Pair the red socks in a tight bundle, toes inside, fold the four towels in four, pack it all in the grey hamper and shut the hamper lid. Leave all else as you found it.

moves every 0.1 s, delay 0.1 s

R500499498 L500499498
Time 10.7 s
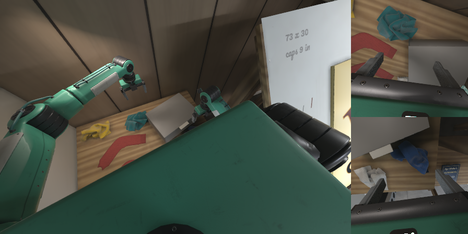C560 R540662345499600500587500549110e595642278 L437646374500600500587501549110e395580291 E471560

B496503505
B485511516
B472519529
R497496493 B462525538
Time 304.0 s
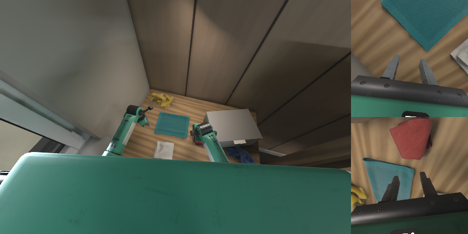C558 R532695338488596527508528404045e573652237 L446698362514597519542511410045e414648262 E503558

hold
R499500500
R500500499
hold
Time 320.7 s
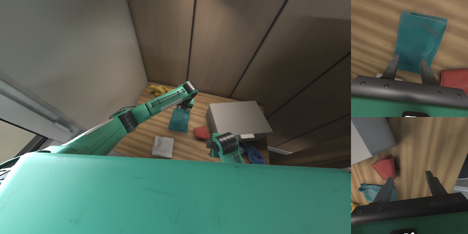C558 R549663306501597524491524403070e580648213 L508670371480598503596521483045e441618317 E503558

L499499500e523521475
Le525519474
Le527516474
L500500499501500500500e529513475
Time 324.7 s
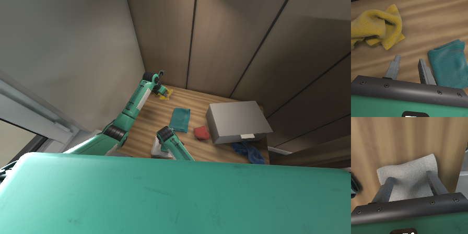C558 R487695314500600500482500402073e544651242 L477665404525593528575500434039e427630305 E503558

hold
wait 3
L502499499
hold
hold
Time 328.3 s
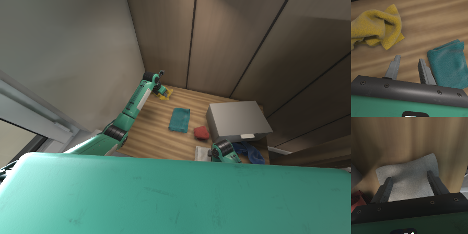C558 R559695297500600500482500402076e598643211 L477665404525593528575500434039e427630305 E503558

R531502489
R530502489
R520502493
hold
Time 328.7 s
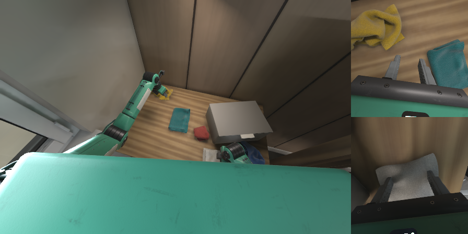C558 R572695293500600500482500402076e606637206 L477665404525593528575500434039e427630305 E503558

hold
hold
R500490499
R498479499
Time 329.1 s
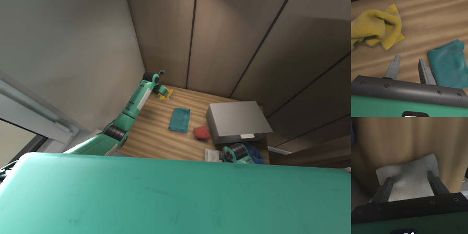C558 R573695292500600500482500402076e607636205 L477665404525593528575500434039e427630305 E503558

R494474500
R490475502500500500503
R485479503500497500500e499505513
R482482505500494500500e499506517
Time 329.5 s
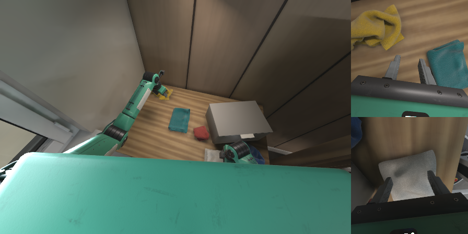C558 R571686293500600500482500402079e606637207 L477665404525593528575500434039e426630305 E503558

R475484508500492500500e494510524
R468485513500491500504e487514530
R461487517500490500500e480517536
R456488520500490500500e475518540
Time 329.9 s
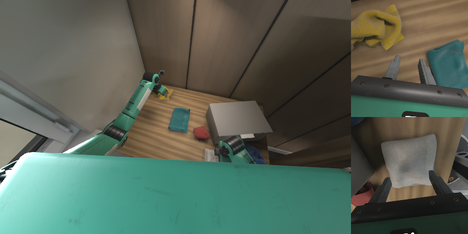C558 R561679296500600500493500400083e604641215 L477665404525593528575500434039e426630305 E503558

R454489522500491500500e472517543
R455490524500491500505e471514544
R458493524500490500500e472511542
R461495524500490501500e474508540 L500499499
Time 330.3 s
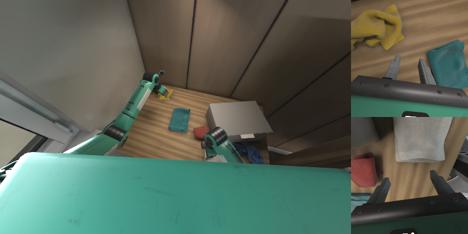C558 R543675305501600500506500400088e593648232 L477665404525593528575500434039e427630305 E503558

R466497525500490501500
R471499528500490500500
R475501532500490500500
R477502537500489501500
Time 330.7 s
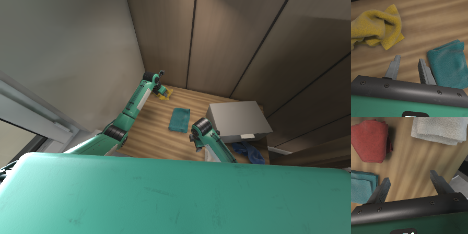C558 R529674316501600500521500402088e583650247 L477665404525593528575500434039e427630305 E503558

R478502541500489501500
R480503544501490500500
R481504546501490500500e486489544
R483505545501489501500e487486543
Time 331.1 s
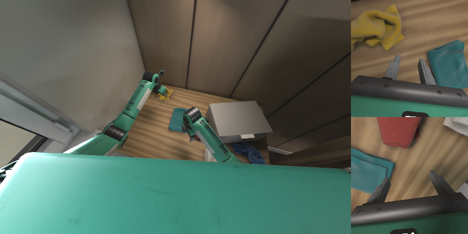C558 R519676333501600499536499407088e575648264 L477665404525593528575500434039e427630304 E503558

R486506543501489501500e487486539
R487506539500490501500e487486534
R489507533500490500500
R490508528501491500500
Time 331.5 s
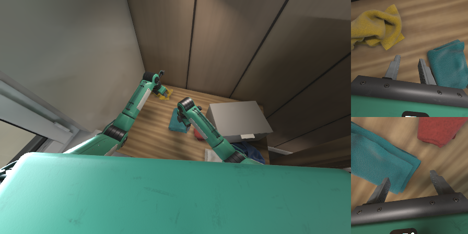C558 R513678351500600499549499413088e570642280 L477665403525593528575500434039e427630304 E503558

R493513522501494500500
R494517518
R495521514
R496522511
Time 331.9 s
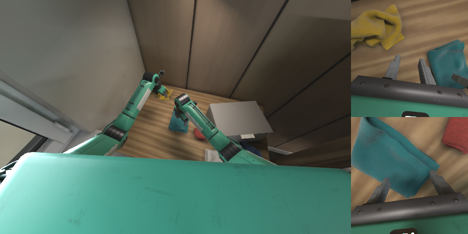C558 R509684361501600499557499418088e565638288 L477665403525593528575500434039e427630304 E503558

R498520505
R500516501
R500514499
R500512499
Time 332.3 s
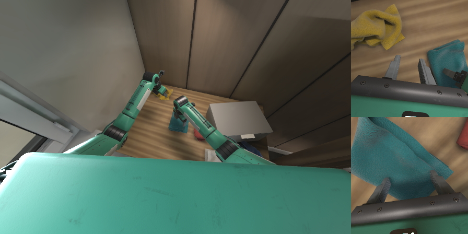C558 R508692364501600500557499418088e563638289 L477665403525593528575500434039e427630304 E503558

R501507498
hold
hold
R498502486
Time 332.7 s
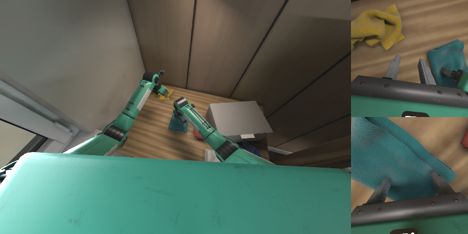C558 R508695365500600500557500418087e562638289 L477665404525593528575500434039e427630304 E503558

R496502474
R496502466e509511480
R497502465
R497502466
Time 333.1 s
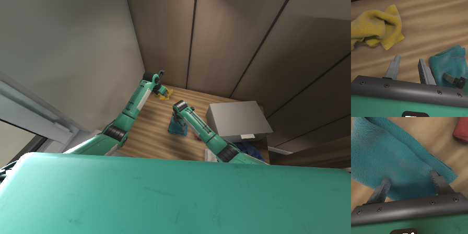C558 R506695357500600501557500418088e564641283 L477665403525593528575500434039e427630304 E503558

R497502466
R497502466
R497502466
R497502466
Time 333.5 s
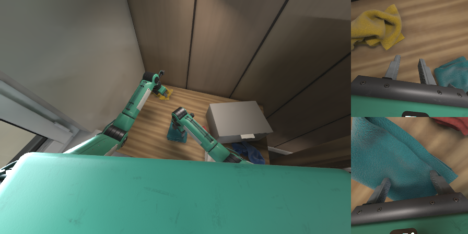C558 R505695344500600501557500418088e567645274 L477665404525593528575500434039e427630304 E503558

R498502466
R498502466e508506480
R498502465e509505480
R498502463
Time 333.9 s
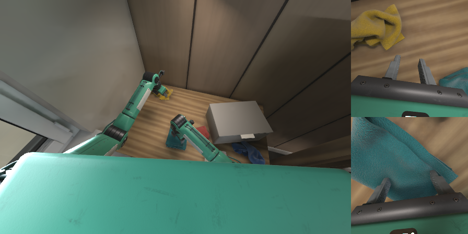C558 R504695331500600501557500418088e569648265 L477665404525593528575500434039e427630304 E503558

R498502462
R498502462
R498502462
R500502465
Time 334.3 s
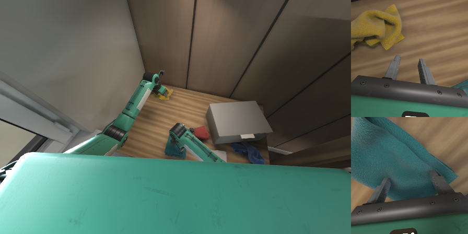C558 R503695317500600500557500418088e572650256 L477665404525593528575500434039e427630304 E503558

R502502468e509502481
R504502473e511501484
R507502476
R512501479
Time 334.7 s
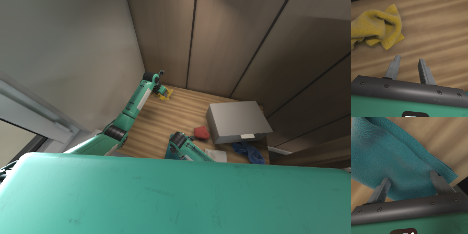C558 R503695305500600501557500418088e575651248 L477665404525593528575500434039e427630305 E503558

R516502481
R519502485
R521502488500500500500
R521502491
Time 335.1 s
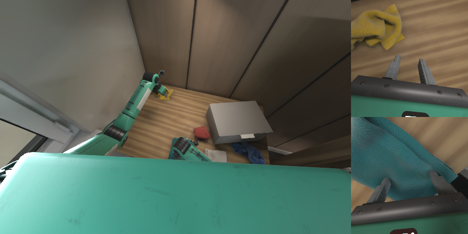C558 R508695299500600500557500418088e581651241 L477665404525593528575500434039e427630305 E503558

R521502493
R521502494
R520501494e518495496
R514502496
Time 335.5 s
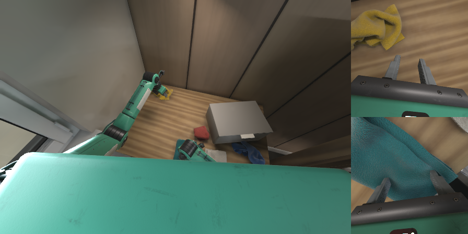C558 R516695296500600500557501418088e588649237 L477665404525593528575500434039e427630305 E503558

hold
hold
hold
R503492499
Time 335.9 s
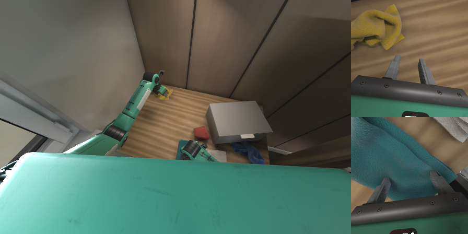C558 R519695296500600500557500418088e591649237 L477665404525593528575500434039e427630305 E503558

R503481500
R503475501
R502473501500500500494
R503473502502497499500 L500499500500500501500
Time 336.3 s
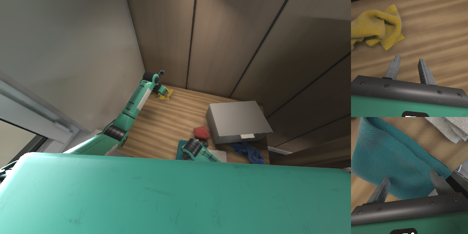C558 R520689296500600500557500418088e591649237 L477665404525593528575500434039e426630305 E503558

R504472504506494499489 L501499501500501502500
R507471509509491498500e513495516 L502500504500501503500
R509470513511489498488e517493520 L503501507499501503500
R511469518512488498500 L505502511499501504500
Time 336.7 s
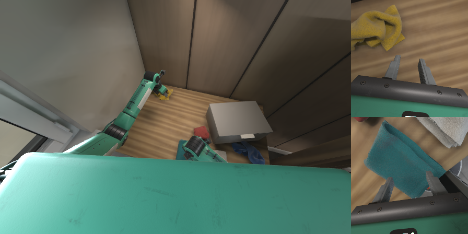C558 R522678298501600508563505423071e594648241 L478665405523593528575501433039e428629306 E503558

R512469520512488498489 L506502514500501504500
R513469521512488497500 L506503514500501504500
R512471520512488497497 L506503513500501503500
R510473518512488496500 L505503512500501503500
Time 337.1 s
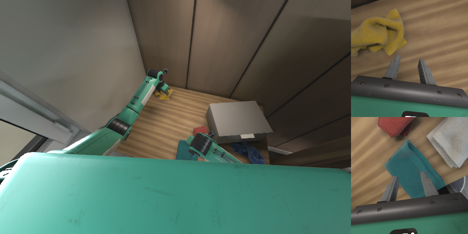C558 R526665306501597525576515436048e601644249 L480667410518595526573505432039e432624311 E503558

R508475517512488495500 L504503511500501503496
R507477516512488494500e516487520 L504503510500500503500
R507478515512488494500e517487519 L503504509500500503493
R506479515512489494500e516487517 L503505509499501502500
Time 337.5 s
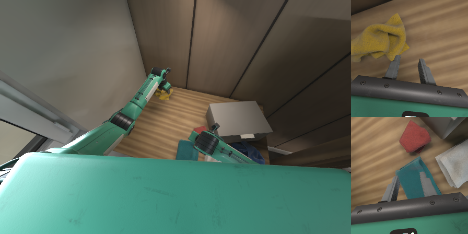C558 R530655314502591541587519454045e608639257 L482669415514596525572507431039e436620316 E503558

R506481514512489494500 L503505509499501502500
R505482514511489493500 L503505509500500502495
R505484513511489494500 L502505507500500503500
R502489508507493496500 L501503504
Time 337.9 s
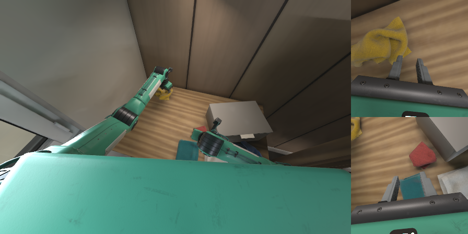C558 R533647320502583556594517472045e614634262 L483672420511596524571509431030e441615320 E503558

hold
hold
hold
hold
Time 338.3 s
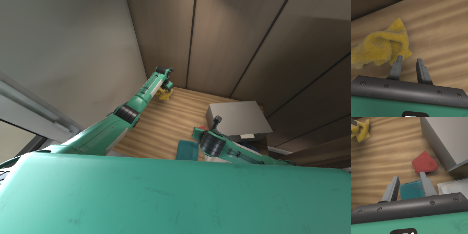C558 R533644322501579561597516479045e616632264 L484673421510597524571510430030e442613321 E503558

hold
L499499498
L498499498
hold
hold
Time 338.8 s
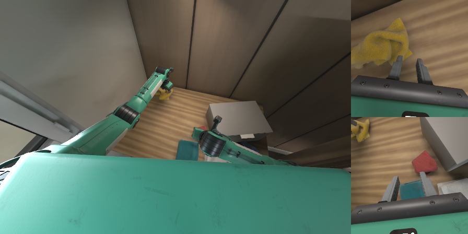C558 R533644322501579561596516479045e616632264 L483673421510597524571510430030e442613321 E503558

R499499498
R499500498
R499504499e501504501 L499503499e502503502
R499512499e501512502 L499511499e502511502
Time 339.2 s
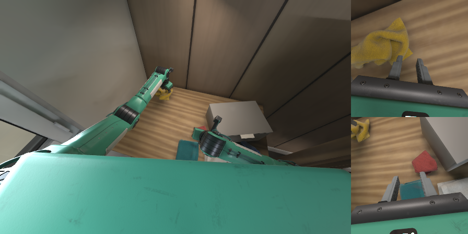C558 R533644322501579561596516479045e616632264 L483673421510597524571510430030e442613321 E503558

R499520499e501519501 L500521499e503518502
R499525500e501522499 L500526499e503520502
R500525500e501522498 L500525499e503520501
R500523499e501521499 L500521499e502520501
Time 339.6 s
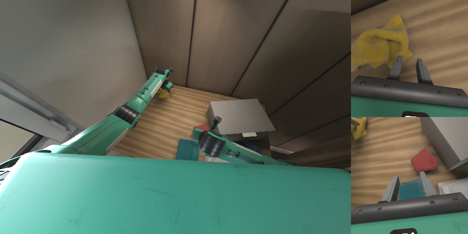C558 R533645322501579561596516479045e617632264 L483674421510597524571510430030e443613321 E503558

R499521498e501521500 L500520499e502520502
R499517498e500521502 L499517499e501519502
R499510499e499517504 L499510499e500515502
hold
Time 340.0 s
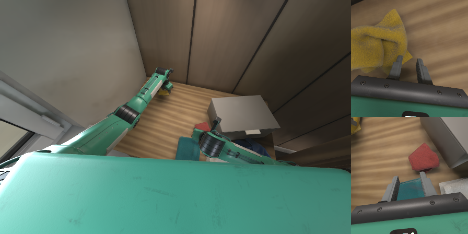C558 R533645322501579561596516479045e617632264 L483674421510597524571510430030e443613321 E503558

hold
hold
hold
L499501498
